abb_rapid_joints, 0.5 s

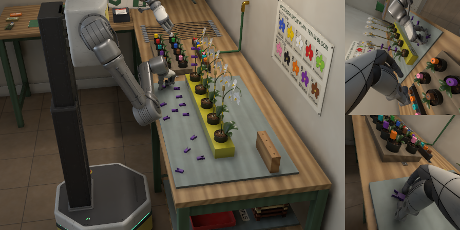R joints 26 18 -73 115 12 -68 47, 390 126 15, -13 14 -98, 70 71 1, 13, tips 16 30 122, 18 72 124, 7 47 81, -11 43 71. L joints 22 109 -47 138 103 -15 -66, 462 379 221, 50 4 -87, -8 100 0, 13, tips 16 -30 123, 18 -71 124, 7 -47 80, -11 -44 71. Torso joints 813. Base. Camera 133 -1901 1163, 12 83 -54, 99 -16 -2
T_ROB_R: MoveAbsJ [26.2,17.5,-73.4,115.0,11.6,-67.7,46.9], vmax, fine, tool0;
T_ROB_R: g_MoveTo 13.3;
T_ROB_R: Set_thumb [16.2,29.7,122.2];
T_ROB_R: Set_index [17.7,71.6,123.6];
T_ROB_R: Set_middle [7.1,46.7,80.5];
T_ROB_R: Set_ring [-10.9,43.3,71.5];
T_ROB_L: MoveAbsJ [22.3,108.7,-46.9,138.4,102.6,-14.8,-65.9], vmax, fine, tool0;
T_ROB_L: g_MoveTo 12.8;
T_ROB_L: Set_thumb [16.2,-29.8,122.5];
T_ROB_L: Set_index [18.2,-70.9,123.9];
T_ROB_L: Set_middle [7.1,-46.7,80.2];
T_ROB_L: Set_ring [-10.7,-43.6,71.1];
Set_torso [812.8];
Set_base [0.0,0.0,0.0];

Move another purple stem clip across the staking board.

T_ROB_R: MoveAbsJ [26.1,17.5,-73.5,114.8,11.5,-67.6,46.9], vmax, fine, tool0;
T_ROB_R: g_MoveTo 2.8;
T_ROB_R: Set_thumb [17.7,37.7,122.3];
T_ROB_R: Set_index [18.6,64.6,123.7];
T_ROB_R: Set_middle [7.1,46.8,80.7];
T_ROB_R: Set_ring [-10.9,43.0,72.0];
T_ROB_L: MoveAbsJ [22.3,108.7,-46.9,138.4,102.7,-14.8,-65.9], vmax, fine, tool0;
T_ROB_L: g_MoveTo 12.4;
T_ROB_L: Set_thumb [16.3,-29.7,122.5];
T_ROB_L: Set_middle [7.1,-46.3,79.8];
T_ROB_L: Set_ring [-10.7,-43.7,71.1];
Set_base [0.0,0.1,0.0];
